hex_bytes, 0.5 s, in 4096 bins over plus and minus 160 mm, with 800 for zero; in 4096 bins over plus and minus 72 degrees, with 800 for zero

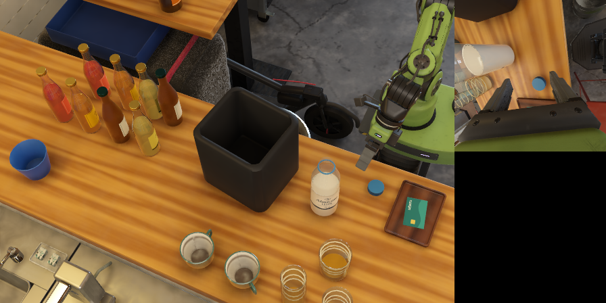R 235 1422 880, -34 91 -25, 46 39 79, 76. Camera 1526, -8 84 54, 100 10 0

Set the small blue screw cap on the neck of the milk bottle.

5CF7D09248409A730B392
